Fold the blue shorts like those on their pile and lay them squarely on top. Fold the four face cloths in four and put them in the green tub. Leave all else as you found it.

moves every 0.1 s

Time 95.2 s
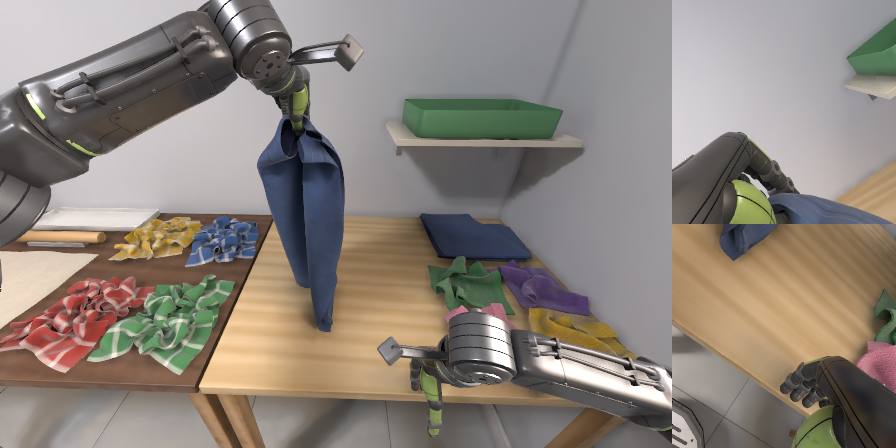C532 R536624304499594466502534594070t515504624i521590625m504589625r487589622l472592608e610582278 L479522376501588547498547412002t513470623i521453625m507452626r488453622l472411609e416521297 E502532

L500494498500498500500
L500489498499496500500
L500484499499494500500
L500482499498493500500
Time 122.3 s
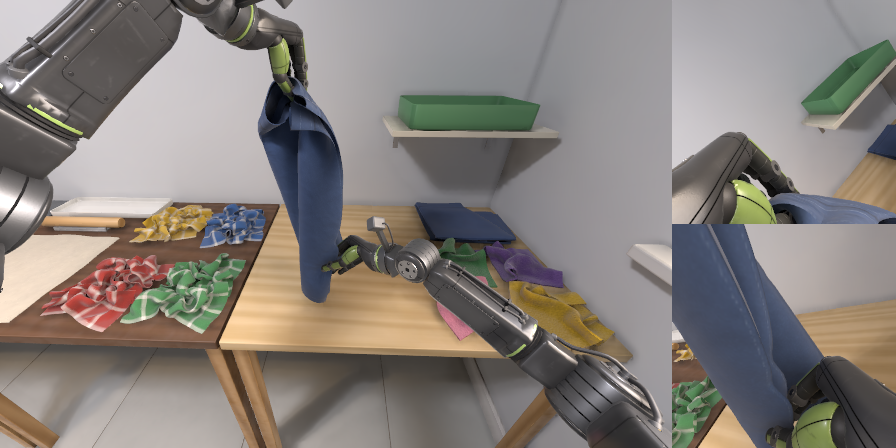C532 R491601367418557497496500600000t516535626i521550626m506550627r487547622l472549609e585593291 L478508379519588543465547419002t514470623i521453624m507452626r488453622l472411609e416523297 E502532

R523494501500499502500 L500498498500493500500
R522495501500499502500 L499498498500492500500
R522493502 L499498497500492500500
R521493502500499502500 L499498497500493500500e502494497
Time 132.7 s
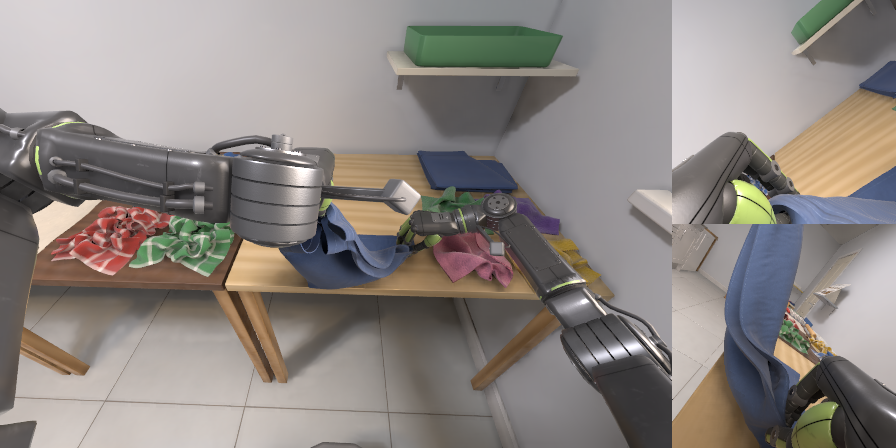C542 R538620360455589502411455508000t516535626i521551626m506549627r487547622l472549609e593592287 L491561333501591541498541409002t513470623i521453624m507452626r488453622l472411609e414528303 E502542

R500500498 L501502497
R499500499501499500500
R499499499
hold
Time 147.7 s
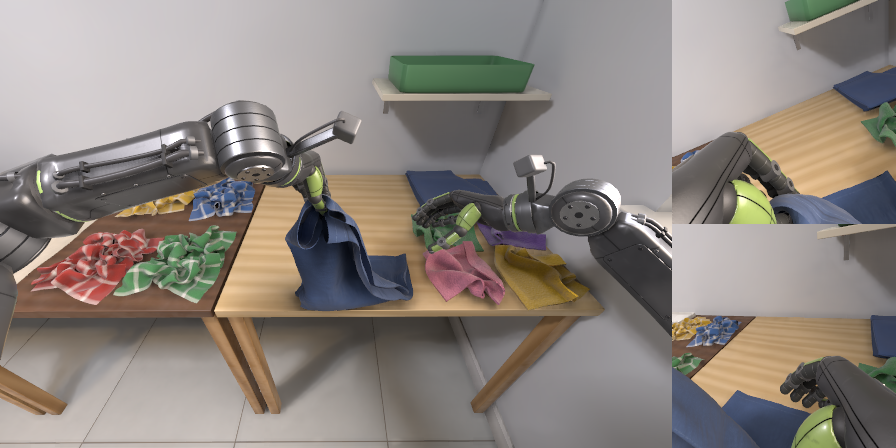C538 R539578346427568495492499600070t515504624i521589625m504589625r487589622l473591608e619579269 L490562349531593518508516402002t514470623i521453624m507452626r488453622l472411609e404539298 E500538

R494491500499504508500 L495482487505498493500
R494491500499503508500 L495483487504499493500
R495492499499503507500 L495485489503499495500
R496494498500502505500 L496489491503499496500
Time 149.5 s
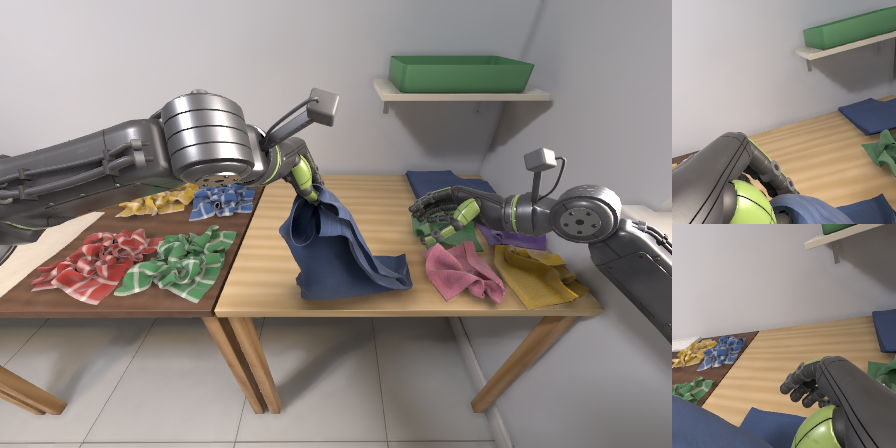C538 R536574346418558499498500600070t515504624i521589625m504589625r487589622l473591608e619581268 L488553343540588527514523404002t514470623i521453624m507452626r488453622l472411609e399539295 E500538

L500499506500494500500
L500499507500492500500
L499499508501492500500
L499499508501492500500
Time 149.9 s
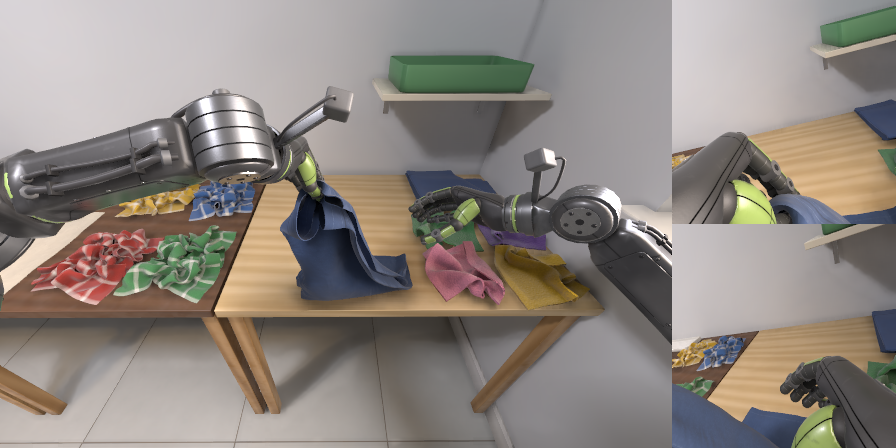C538 R536574346418558499498500600070t515504624i521589625m504589625r487589622l473591608e619581268 L488554347536588532525524406002t513470623i521453624m507452626r488453622l472411609e403538297 E500538

L499499508500491499500
L500499508500491499500
L500499508500492500500e511493504
L500499508501492501500
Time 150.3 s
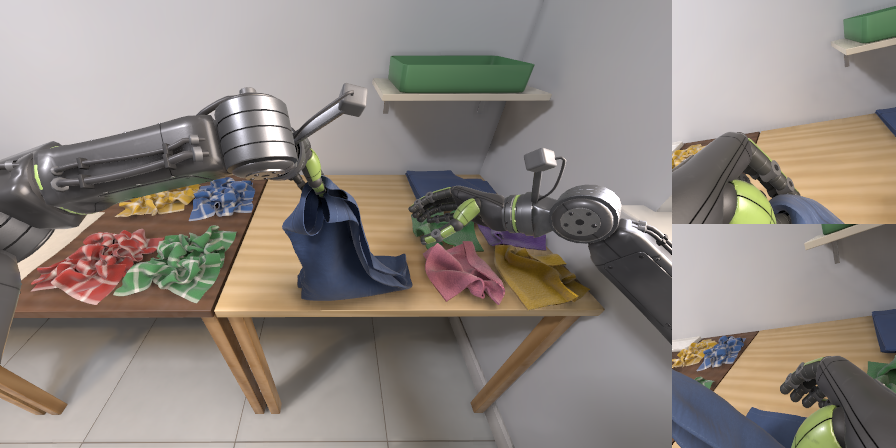C538 R536574346418558499498500600070t515504624i521589625m504589625r487589622l473591608e619581268 L488554352532588536536523410002t513470623i521453624m507452626r488453622l472411609e408536299 E500538

L499499508501492500500
L499500508500492500500
L499500508500492500500
L499499507500492500500
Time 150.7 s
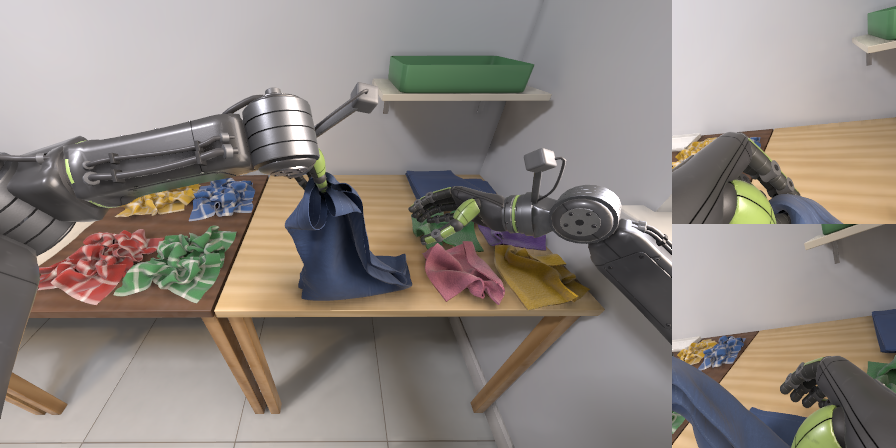C538 R536574346418558499498500600070t515504624i521589625m504589625r487589622l473591608e619581268 L488555356528588540547524415002t513470623i521453624m507452626r488453622l472411609e412535301 E500538

R499499499 L499498506500493500500
L500498504500495500500
hold
L499499500
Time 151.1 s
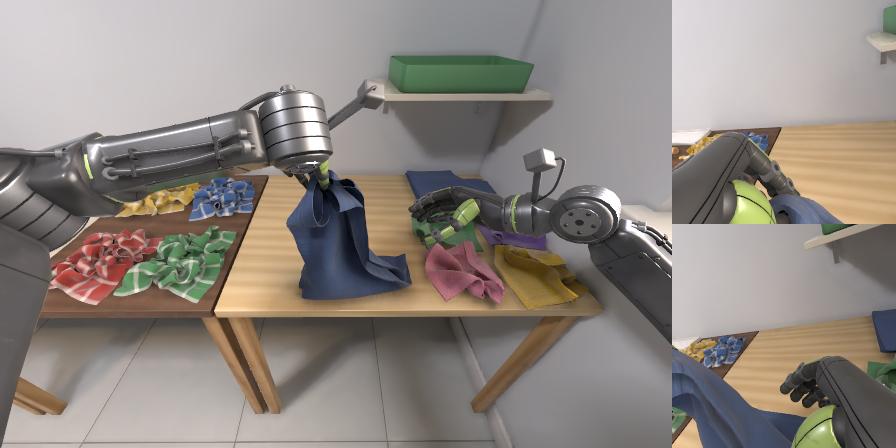C538 R536574346418558499498500600070t515504624i521589625m504589625r487589622l473591608e618581268 L488555358525588541552523418002t513470623i521453624m507452626r488453622l472411609e416534302 E500538

L498499499
hold
hold
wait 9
R496497498502501500500
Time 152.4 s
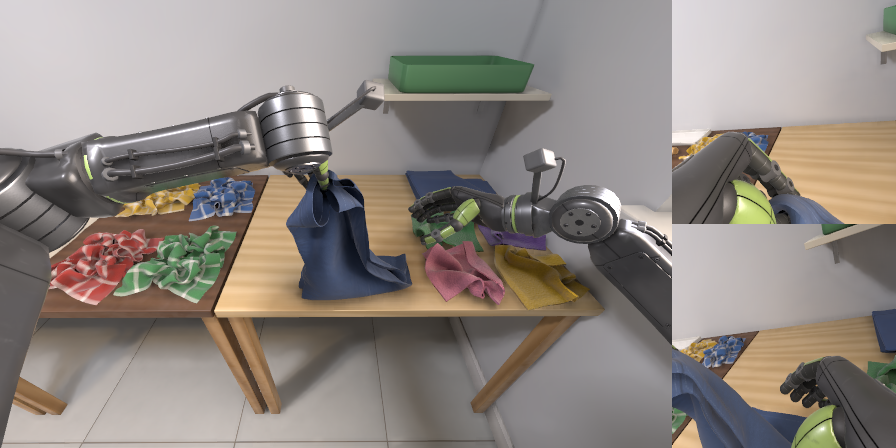C538 R536574346418558499498500600070t515504624i521589625m504589625r487589622l473591608e619581268 L488555358525588541552523418002t513470623i521453624m507452626r488453622l472411609e416534302 E500538

R492495496506503500500
R488492494510504501500
R486491493512504501500
R486491494512504502500
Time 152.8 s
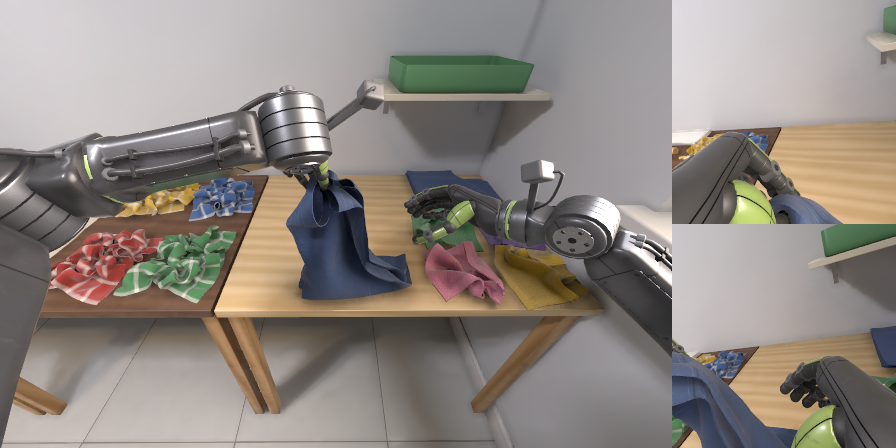C538 R532571345418556510504487599070t515504624i521589625m504589625r487589622l473591608e619582266 L488555358525588541552523418002t513470623i521453624m507452626r488453622l472411609e416534302 E500538

R486491494513504503500
R486493494513504503500
R487493495512504504500
R488494495513504505500
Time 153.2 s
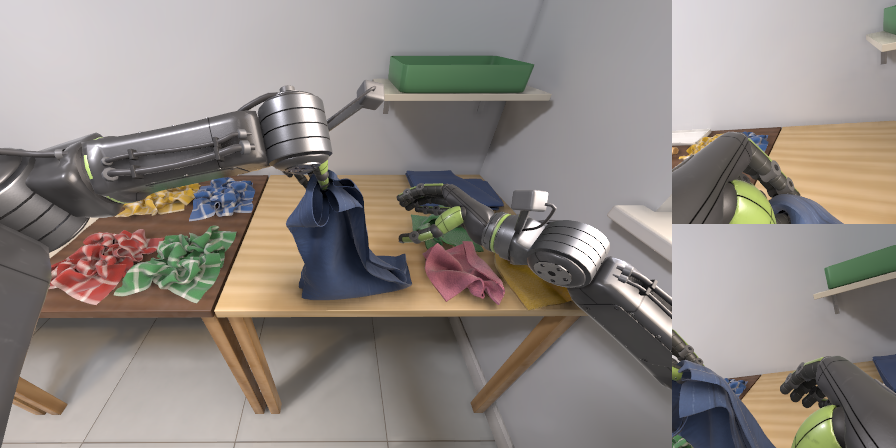C538 R527568344416548526511469594070t515504624i521589625m504589625r487589622l473591608e616589265 L488555358525588541552523418002t513470623i521453624m507452626r488453622l472411609e416534302 E500538

R489495495513503505500
R491495496514503506500
R492495497515504507500
R492495496515504509500
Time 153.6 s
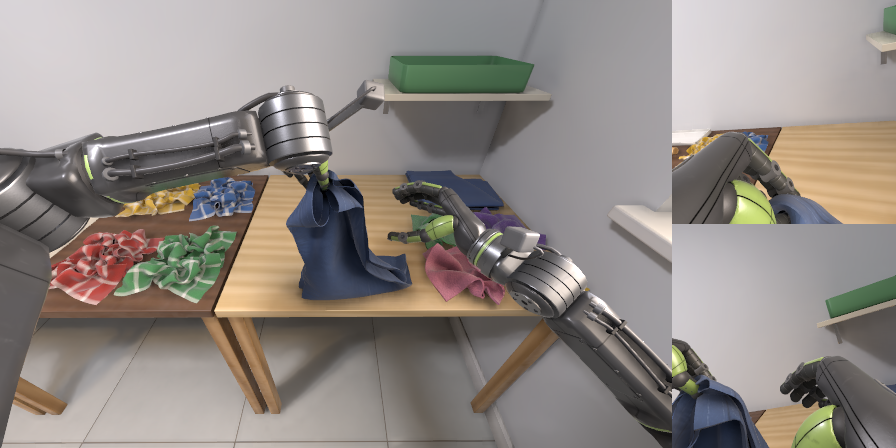C538 R523565343414533539520451585070t515504624i521589625m504589625r487589622l473591608e609602261 L488555358525588541552523418002t513470623i521453624m507452626r488453622l472411609e416534302 E500538

R492496496515504509500
R493497497514504509500
R493497498513503510500
R492497498512502510500
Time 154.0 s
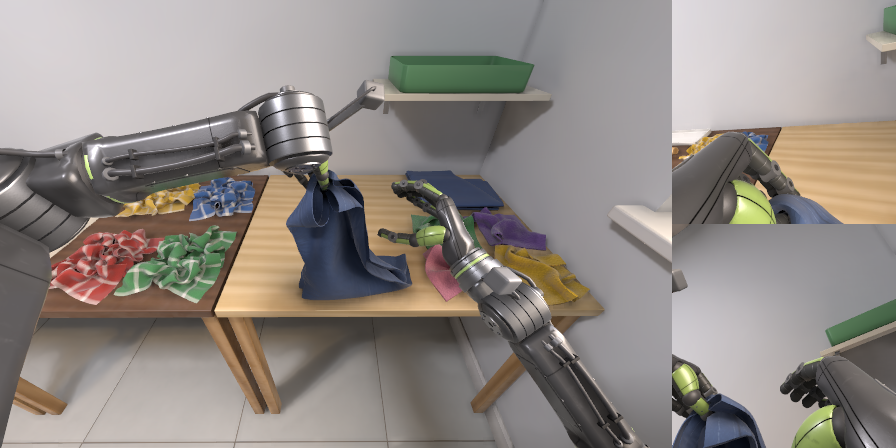C538 R521563342413511549532438572070t515504624i521589625m504589625r487589622l473591608e594617255 L488555358525588541552523418002t513470623i521453624m507452626r488453622l472411609e416534302 E500538

R491498498510502509500
R491498498507501507500
R490497498504501505500
R488497500502500503500
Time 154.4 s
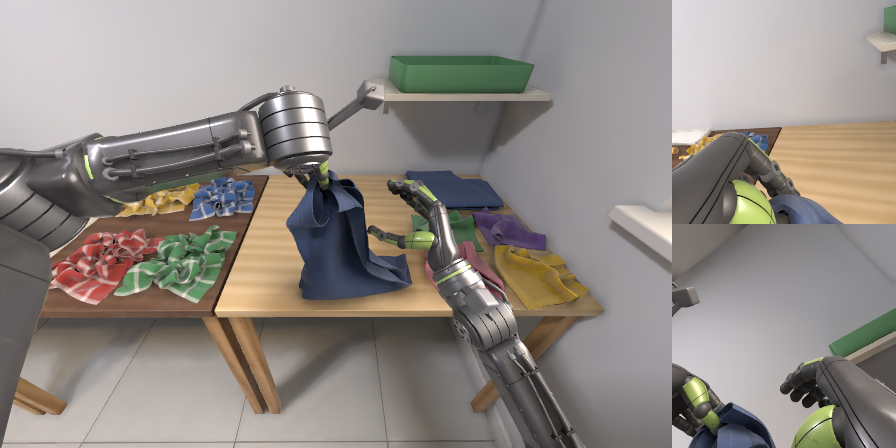C538 R517562342414496551541435564070t515504624i521589625m504589625r487589622l473591608e582625252 L488555358525588541552523418002t513470623i521453624m507452626r488453622l472411609e416534302 E500538

R486497503501500501500
R484498506
R482498509
R480498512
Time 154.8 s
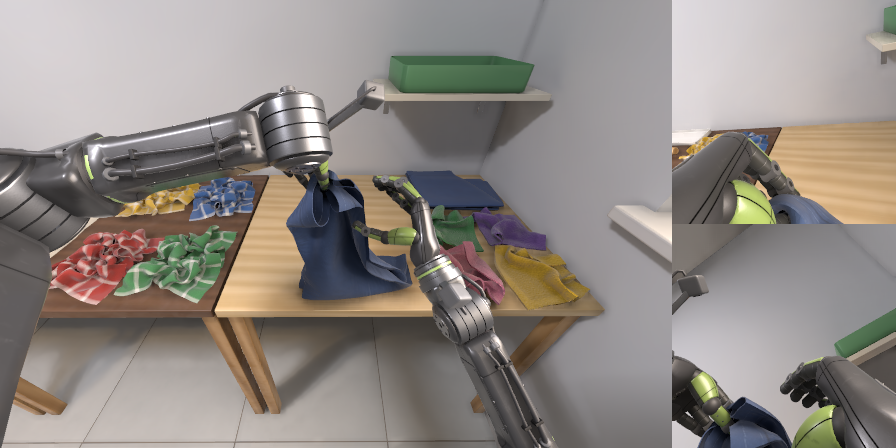C538 R510561345414495551542435563070t515504624i521589625m504589625r487589622l473591608e574627255 L488555358525588541552523418002t513470623i521453624m507452626r488453622l472411609e416534302 E500538

R479498514
R482498511
R487498507
R494499503
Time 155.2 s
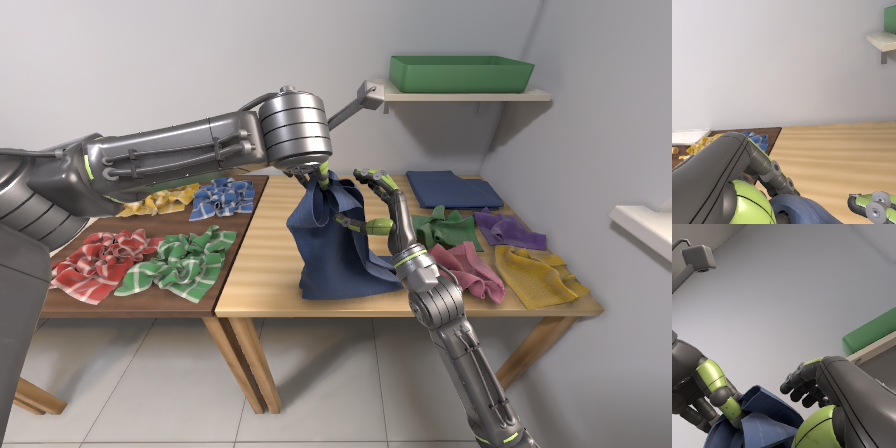C538 R502561350414495551541435564070t515504624i521589625m504589625r487589622l473591608e566626260 L488555358525588541552523418002t513470623i521453624m507452626r488453622l472411609e416534302 E500538

hold
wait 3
Rt500505500i500495500m500495500r500496500l500495501
hold
Ri500495500m500495500r500496500l500495500
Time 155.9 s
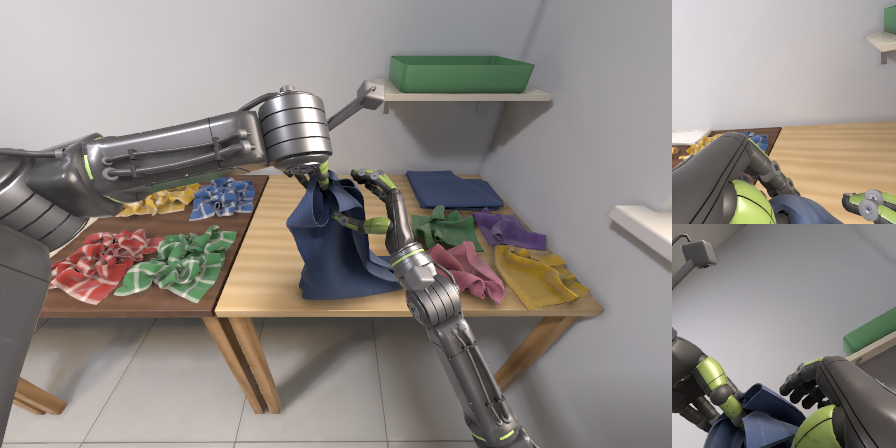C538 R502561350414495551541435564063t515507624i521586625m504585625r487587622l473587610e566626261 L488555358525588541552523418002t513470623i521453624m507452626r488453622l472411609e416534302 E500538

Rt500504500i500495500m500495500r500495500l500496500
Rt500504500i500495500m500495500r500495500l500496500
Rt500504500i500495500m500495500r500495500l500495500
Rt500504500i500495500m500495500r500495500l500496500
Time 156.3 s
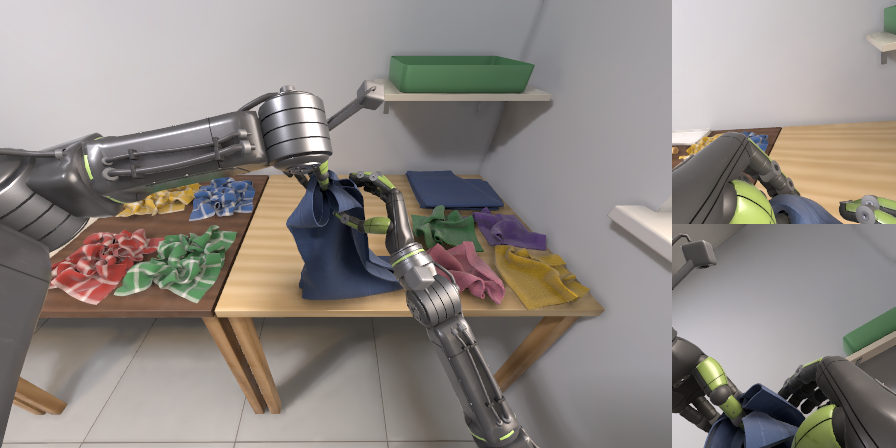C538 R502561350414495551541435564052t515512624i521579625m504579625r487581622l473581609e566626261 L488555358525588541552523418002t513470623i521453624m507452626r488453622l472411609e416534302 E500538

Rt500504500i500495500m500495500r500495500l500496500
Rt500504500i500495500m500495500r500495500l500496500
Rt500504500i500495500m500495500r500494500l500496500
Rt500504500i500495500m500495500r500494500l500496500
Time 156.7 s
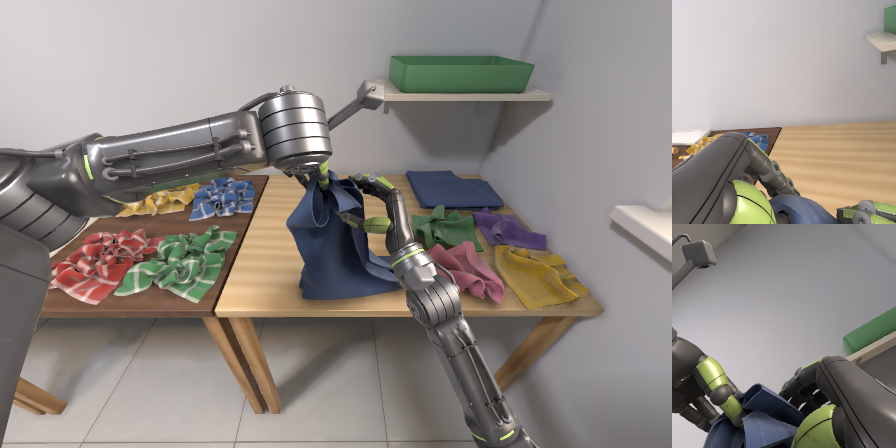C538 R502561350414495551541435564042t515517624i521573625m504573625r487574622l473576609e566626261 L488555358525588541552523418002t513470623i521453624m507452626r488453622l472411609e416534302 E500538

Rt500505500i500495500m500495500r500494500l500496500
Rt500505500i500495500m500495500r500494500l500496500
Rt500505500i500495500m500495500r500494500l500495500
Rt500505500i500495500m500495500r500494500l500495500
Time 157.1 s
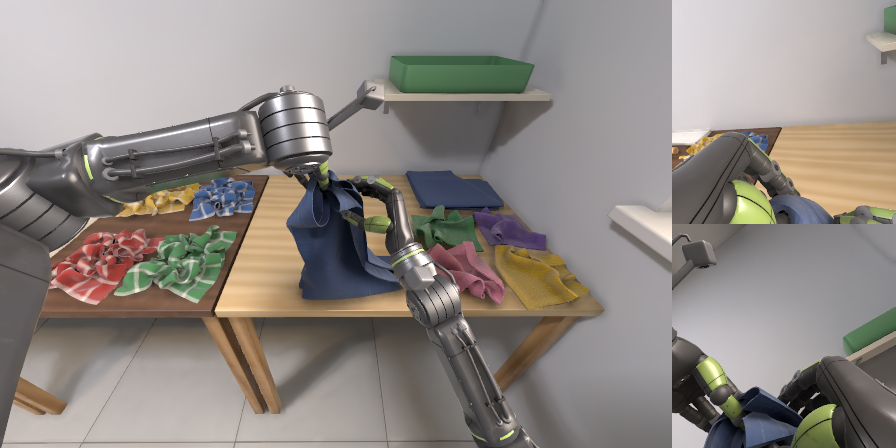C538 R502561350414495551541435564030t515522625i521567625m504567625r487566622l472571609e566626261 L488555358525588541552523418002t513470623i521453624m507452626r488453622l472411609e416534302 E500538

Rt500505500i500495500m500495500r500494500l500495500
Rt500505500i500495500m500495500r500494500l500495500
Rt500505500i500495500m500495500r500494500l500495500
Rt500505500i500495500m500495500r500494500l500494500
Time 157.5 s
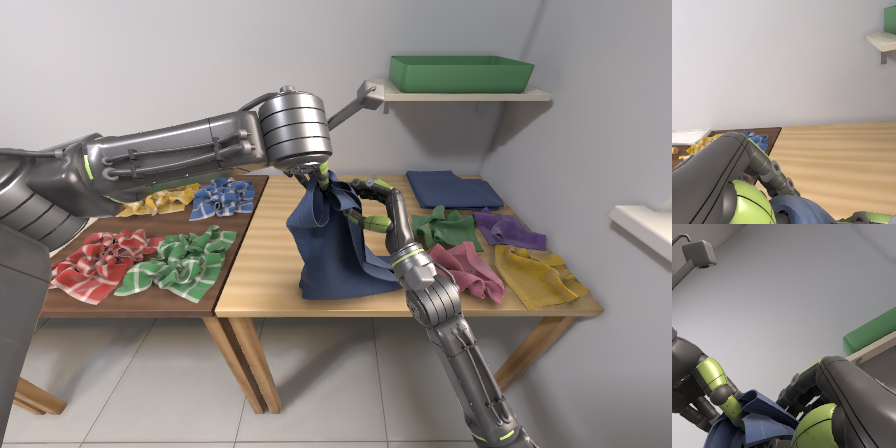C538 R502561350414495551541435564018t515528625i521561626m504561625r487559622l472564609e566626261 L488555358525588541552523418002t513470623i521453624m507452626r488453622l472411609e416534302 E500538

Rt500505500i500494500m500495500r500494500l500494500
Rt500505500i500494500m500495500r500494499l500494500
Rt500506500i500494500m500494500r500494499l500494500
Rt499506500i500494500m500494500r500494500l500494500
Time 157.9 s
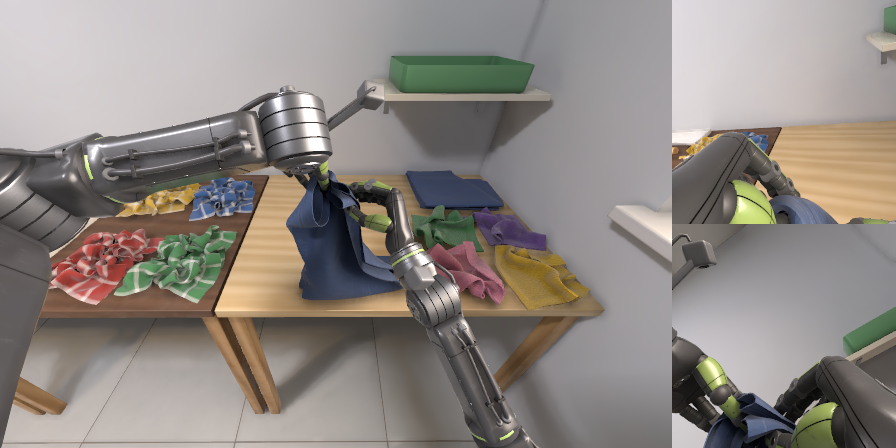C538 R502561350414495551541435564006t516534625i521555626m504554626r487552621l472557609e566626261 L488555358525588541552523418002t513470623i521453624m507452626r488453622l472411609e416534302 E500538

Rt499506500i500493500m500494500r500495500l500494500
Rt500507499i500492498m500494499r500496500l500494500
Rt500508499m500494499l501495500
Rt500510497i500493498m500496498
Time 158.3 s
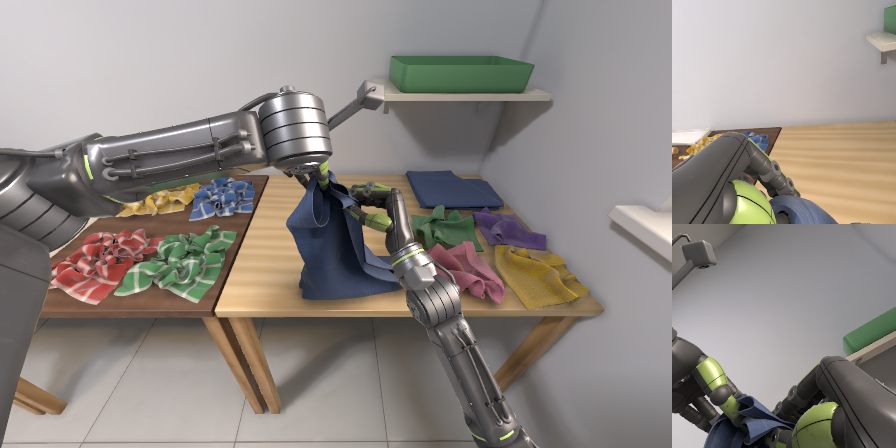C538 R502561350414495551542435564003t515533626i521551626m503551627r487547622l472550610e566626261 L488555358525588541552523418002t513470623i521453624m507452626r488453622l472411609e416534302 E500538

Rt502523492i499488495m501493496
Rt503534486i498483493m501490495
Rt504536484i497480491m501489494
hold
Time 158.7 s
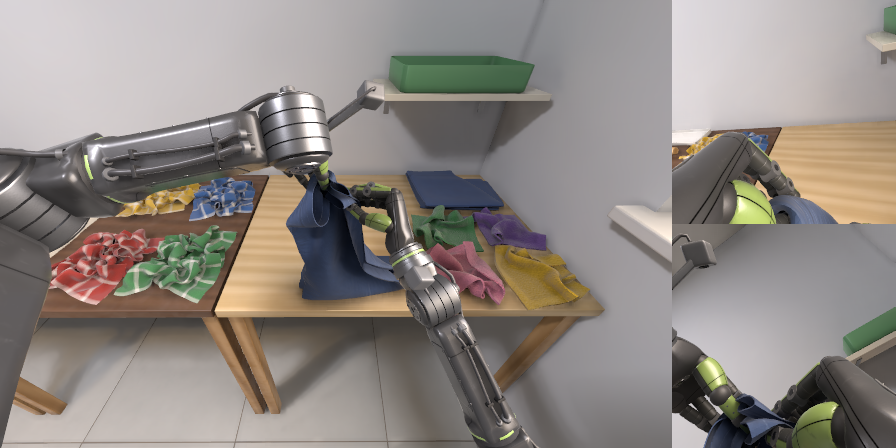C538 R502561350414495551542435564001t515535626i522551626m502551626r487547622l473549610e566626261 L488555358525588541552523418002t513470623i521453624m507452626r488453622l472411609e416534302 E500538

hold
hold
hold
hold
hold
hold
hold
hold
R499499499
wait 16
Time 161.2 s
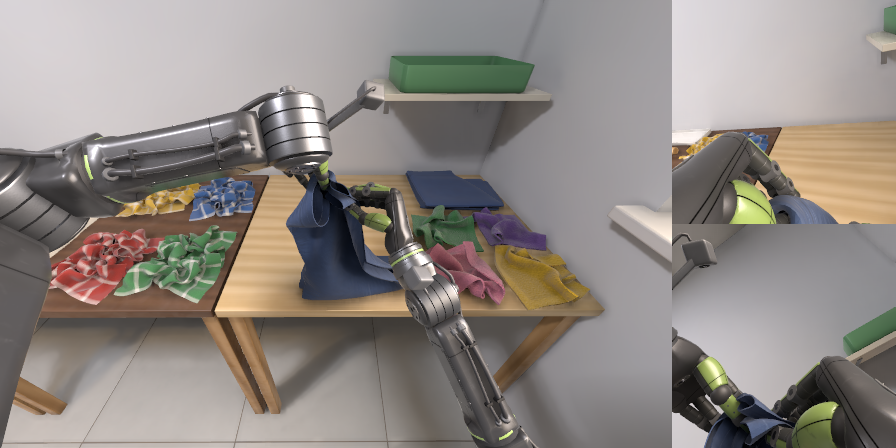C538 R502561350414495551541435564001t516535626i523551626m501550626r487547622l473549610e565626261 L488555358525588541552523418002t513470623i521453624m507452626r488453622l472411609e416534302 E500538

R502499497497500498500 L501500496500502499500
R504499495494499496500 L501501493498504498500
R505499493492498494500 L502502490497507497500
R507499492490498493500e529488510 L503504488496509496500
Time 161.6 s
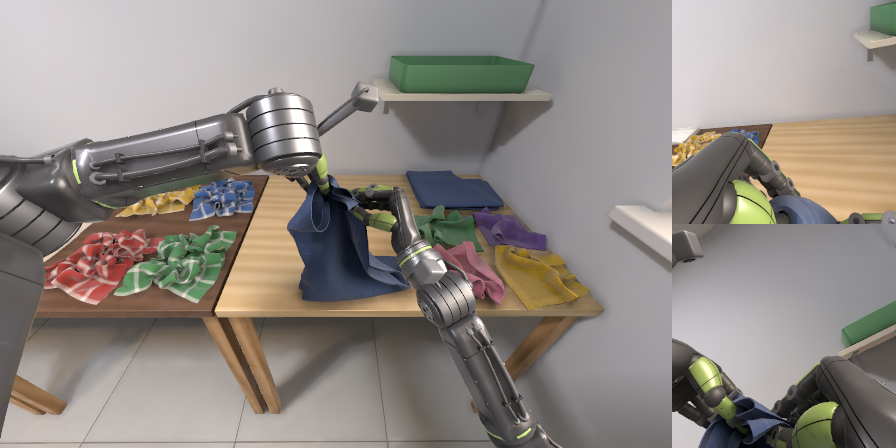C538 R503561348413506549536439570001t515535626i523551626m501550626r487547622l473549610e571625262 L489556355531588536546519413002t513470623i521453624m507452626r488453622l472411609e413536302 E500538

R508500491488498493500e530486511 L502505487496509496500
R507501491488497494500 L503505487496509497500
R506501491489497494500 L503505486496509497500
R507501490489497494500 L503505486496509497500
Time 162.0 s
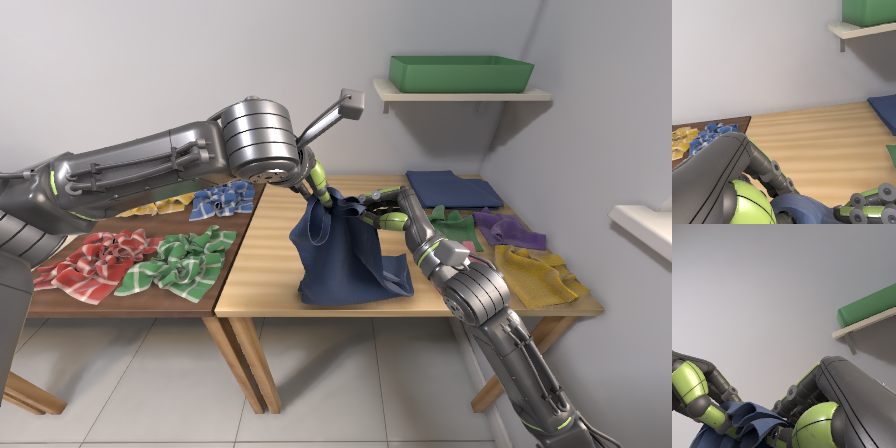C538 R507563344413522543527449581001t515535626i523551626m501550626r487547622l473549610e582619267 L491559349540588526534512407002t513470623i521453624m507452626r488453622l472411609e408539300 E500538

R507501490489497495500 L503505486496509497500
R506501491489497496500 L502505487496509497500
R505502491489497496500 L502505487496508498500e492503496
R505502490490497496500 L503506486496508498500
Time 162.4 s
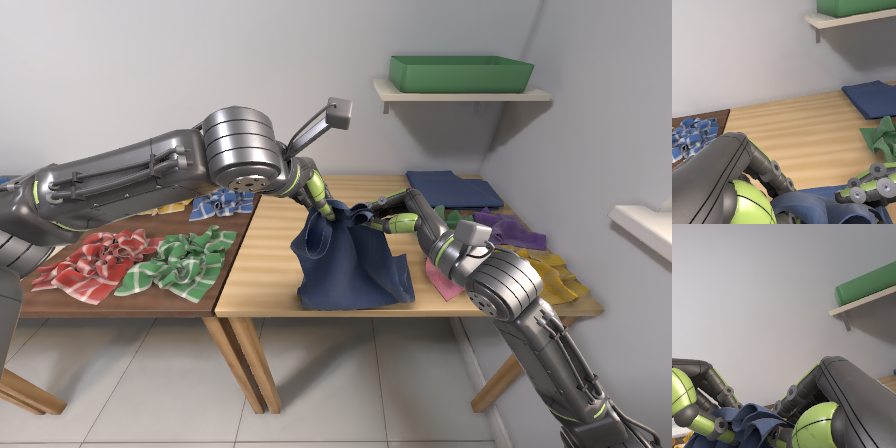C538 R509565340413534535521462590001t515535626i523551626m501550626r487547622l473549610e591613270 L493562343545588516522506403002t513470623i521453624m507452626r488453622l472411609e404542298 E500538

R506503490490496497500 L503506486496508498500
R506504490490496497500 L503506486496507498500
R505504489490497498500 L502506486496507499500
R505504489490497498500 L502506486496507499500
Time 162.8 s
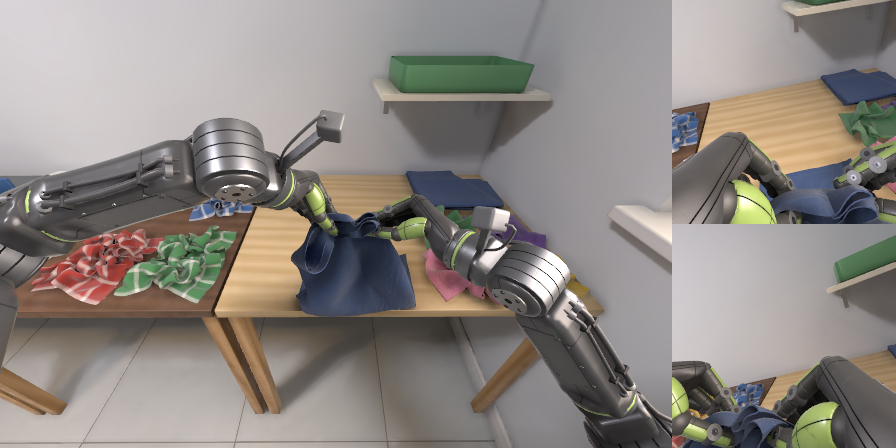C538 R512567335412542524515475596001t515535626i523551626m501550626r487547622l473549610e597607271 L494566337548587505511500401002t514470623i521453624m507452626r488453622l472411609e402545297 E500538

R505504490490496498500 L502506486496507498500
R505505490490496499500 L503506486497507498500
R505505489490496499500 L503507485497506499500
R504505489491497499500 L502507486497505500500
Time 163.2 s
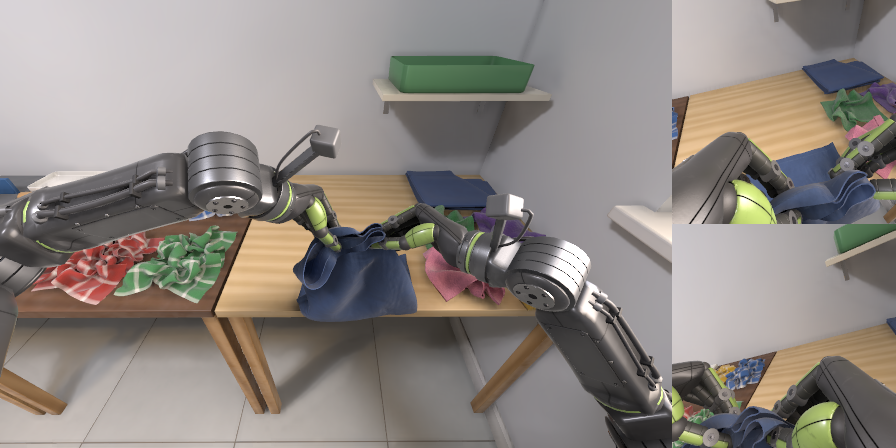C538 R514570331412546512509489599001t515535626i523551626m501550626r487547622l473549610e601604271 L496569331550587496502495400002t514470623i521453624m507452625r488453622l472411609e400548297 E500538

R504504491493498500500 L501505488497505500500
R503503493495498500500 L500504491498504499500
hold
L499500498
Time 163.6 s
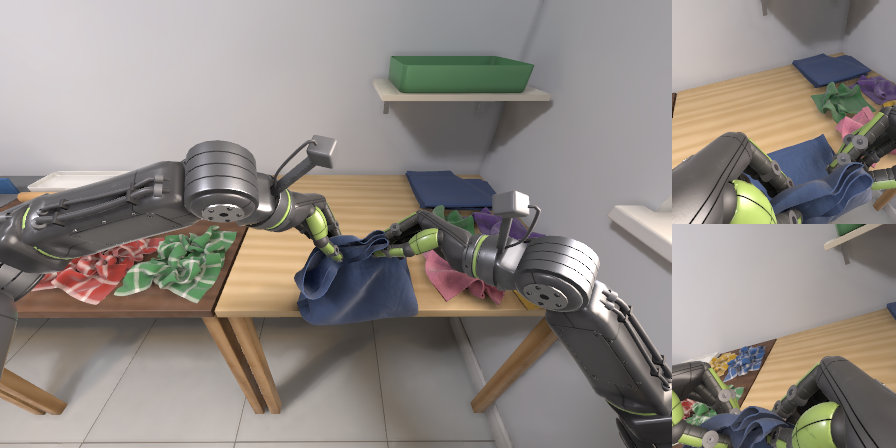C538 R514571328412547507506496600001t515535626i523550626m501550626r487547622l473549610e603602270 L497571328550586492497493400002t514470623i521453625m506453625r488453622l472411609e399550296 E500538

R501499500500500500500
hold
hold
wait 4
R501499504500500499500 L498499503
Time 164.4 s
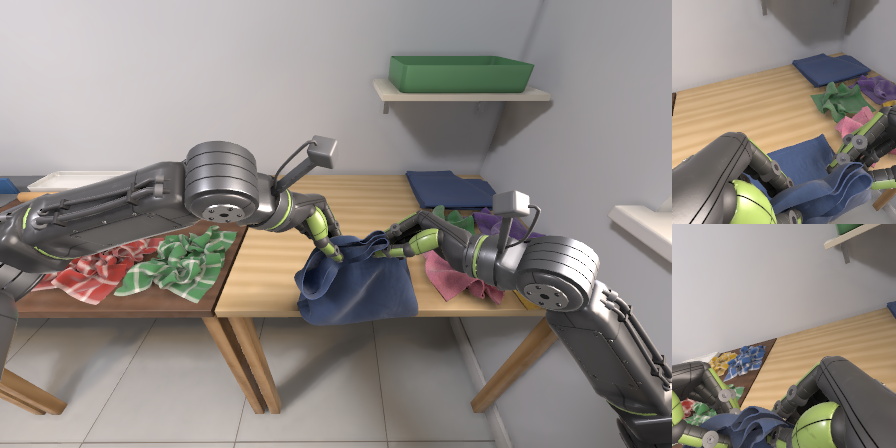C538 R514571328412547507506496600001t515535626i523550626m501550626r487547622l473549610e604602270 L497571328550586492497493400002t514470623i521453625m506453625r488453622l472411609e399550296 E500538

R501500508500499499500 L498501506
R501502513499498499500 L499503510499500501500
R501503516499498499500 L499505514
R501503517499498499500 L499506515499500500500
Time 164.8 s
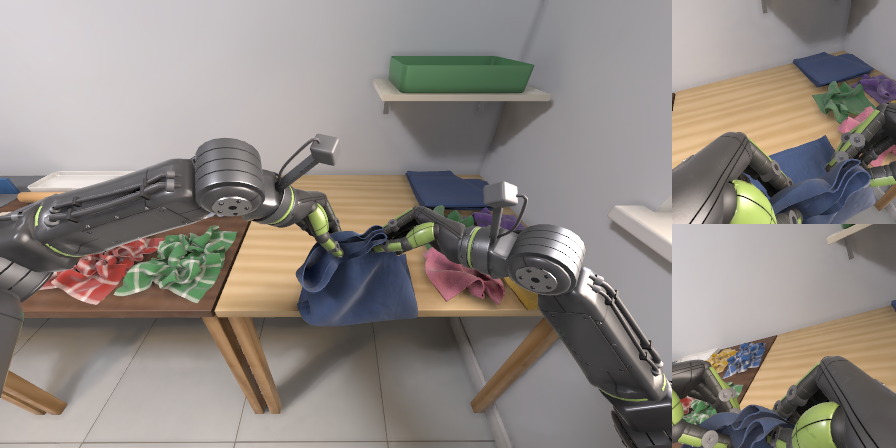C538 R514573333412548504503498600001t515535626i523550626m501550626r487547622l473549610e603601272 L497573333550586491497492400002t514470623i521453625m506453625r488453622l472411609e400551297 E500538

R501503517499498499500 L498506514
R501504516499498499500 L498506514
R501505516499498499500 L498506514499501500500e501502502
R501505516499498499500 L499507513e502502502
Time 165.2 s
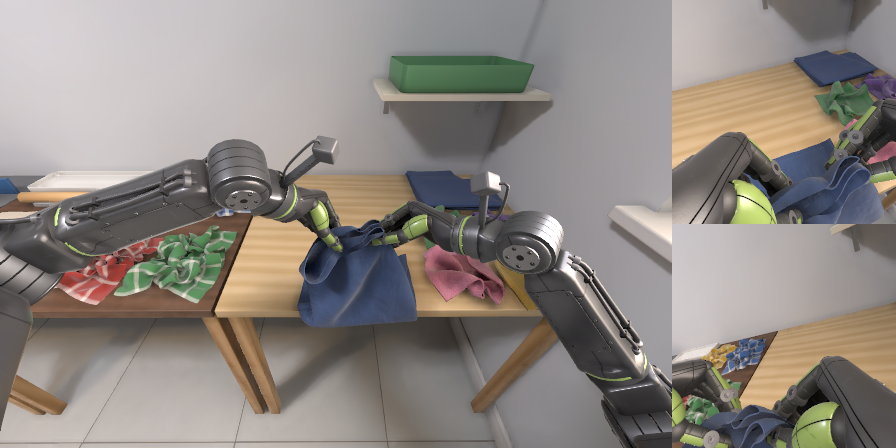C538 R514576340413549499499500600000t515535626i523550626m501550626r487547622l473549610e601600275 L497576339550586490496490401002t514470623i521453625m506453625r488453622l472411609e401553297 E500538

R501505516500498499500 L499507513e502503501
R501506515500498499500 L498508513
R501505515499498499500 L498507513499500500500
R502506515 L499508512
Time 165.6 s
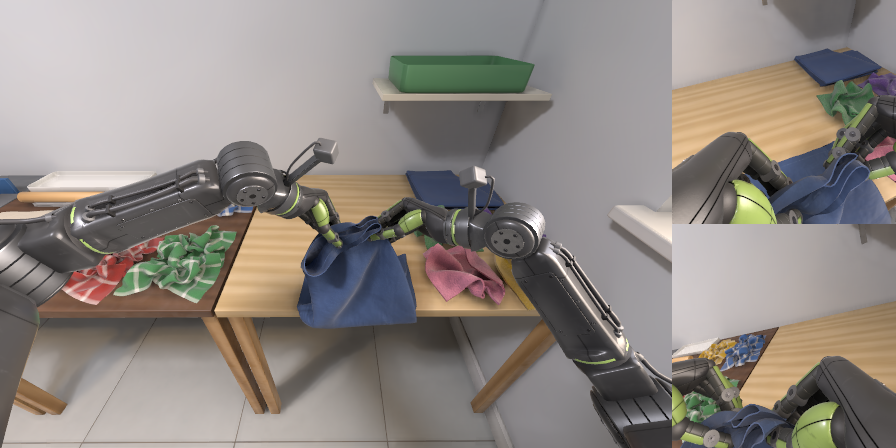C538 R514578346414550495495502600000t515535626i523550626m501550626r487547622l473549610e599600278 L497579345550586489496489401002t514470623i521453625m506453625r488453622l472411609e402554298 E500538

R502507515499499499500 L499509512
R501507514499498499500 L498509512499501500500
R501508514 L498510511
R501509514500499499500 L498510511
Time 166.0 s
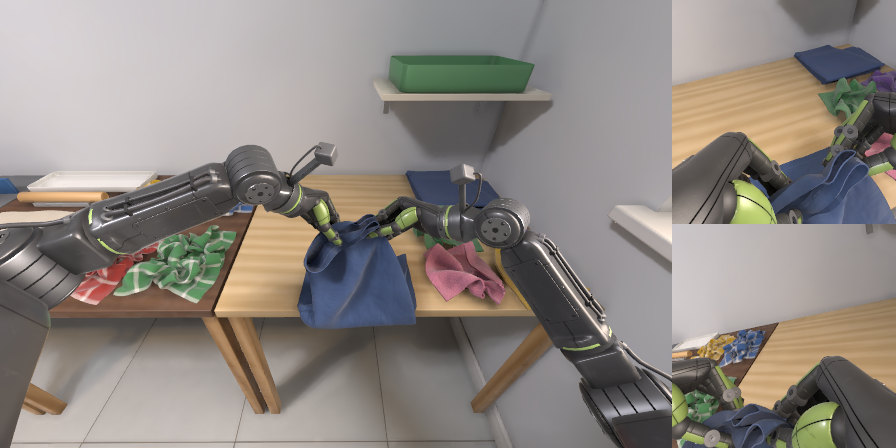C538 R514582352414551491492504600000t515535626i523550626m501550626r487547622l473549610e597600280 L497583350550585487495488401002t514470623i521453625m506453625r488453622l472411609e404557299 E500538

R502509514500499499500 L498510511
R502509514499498499500 L498511511499500501500
R502510514 L498512511
R501511513500499498500 L498512511499501500500
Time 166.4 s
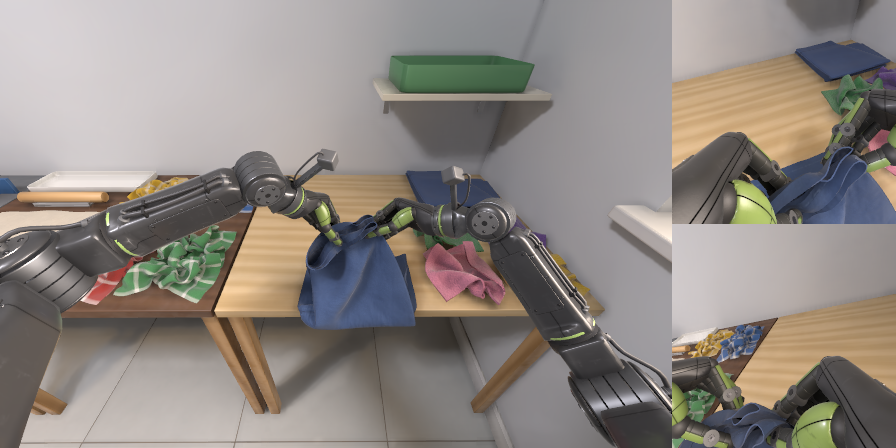C538 R514587357415551488489506599000t515535626i523550626m501550626r487547622l473549610e594599283 L497588355550585486494487401002t515470623i521452625m506453625r488453622l472411609e406559300 E500538

R501511513500499498500 L498512510
R502511513499499498500 L498512510499500501500
R502511513499499499500 L498512510499500501500
R502511513500499499500 L498512510
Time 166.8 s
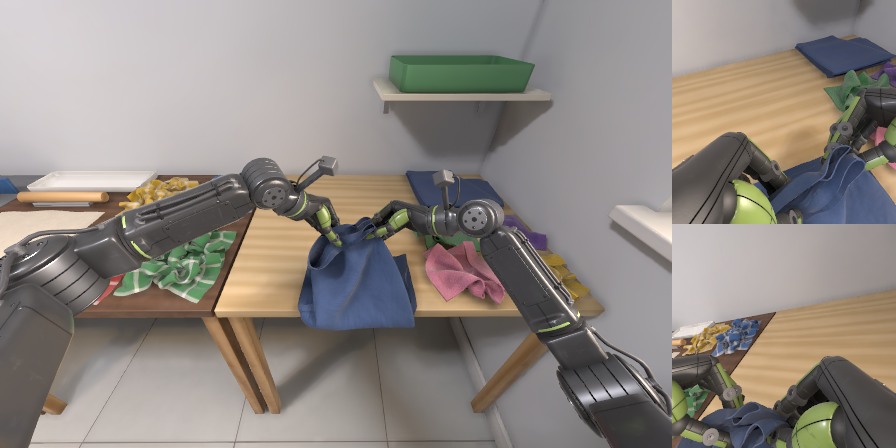C538 R514592362416552485487508599000t515535626i523550626m501550626r487547622l473549610e591599285 L497593360550585484493485401002t515470623i521452625m506453625r488453622l472411609e408562301 E500538

R502511512500499498500 L498512509
R501511512499499498500 L498512509499500500500
R501512512499498498500 L497512509
R502512512 L498512509
